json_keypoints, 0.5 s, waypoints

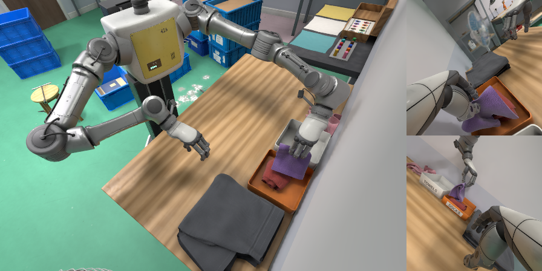R 561 -154 943, 20 7 -98, 92 33 21, 61, tips 12 12 134, 25 89 135, 7 89 135, -11 90 131. L 816 103 958, 3 -11 -99, -24 97 -11, 1, tips 18 -45 133, 25 -63 135, 6 -62 135, -11 -58 131. Base. Camera 955 -396 1601, -51 36 -78, 64 76 -7
{"right": {"points": [537.3, -162.3, 1060.0, 523.8, -167.2, 934.2, 598.1, -140.5, 951.0], "thumb": [12.3, 12.5, 134.2], "index": [24.9, 89.3, 135.4], "middle": [6.7, 89.4, 135.5], "ring": [-11.1, 89.8, 131.2]}, "left": {"points": [812.4, 115.8, 1077.1, 813.5, 113.0, 956.6, 818.6, 92.3, 959.1], "thumb": [17.7, -45.0, 132.8], "index": [24.9, -63.3, 135.3], "middle": [6.4, -62.0, 134.8], "ring": [-10.9, -58.1, 131.0]}, "base": [0.0, 0.0, 0.000]}

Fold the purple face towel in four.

{"right": {"points": [537.6, -162.6, 1060.2, 524.2, -167.6, 934.5, 598.3, -141.0, 951.3], "thumb": [12.1, 12.4, 134.2], "middle": [6.6, 89.9, 135.5], "ring": [-11.0, 90.0, 131.2]}, "left": {"points": [810.1, 127.1, 1068.2, 811.2, 122.6, 947.9, 815.9, 103.3, 950.3], "thumb": [18.6, -57.2, 128.1], "index": [23.4, -54.5, 132.6], "middle": [6.3, -58.9, 133.3], "ring": [-10.9, -58.6, 131.0]}}
